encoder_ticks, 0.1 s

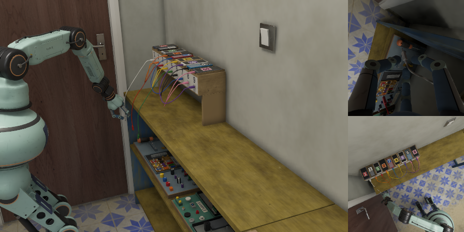R joints -40 75 70 -92 16 133, 530 422 647, 49 15 -86, 87 -16 47, 25, tips 0 -20 147, 18 10 147, -17 10 147. Torso joints 277. Base. Camera -34 -1595 1460, 37 85 -37, 91 -41 -5
1596,2897,2847,999,2226,3565,25,0,-20,147,18,10,147,-17,10,147,277,0,0,2048

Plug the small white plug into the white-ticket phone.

1598,2900,2841,1010,2225,3551,25,0,-21,147,18,10,147,-18,11,147,277,0,0,2048
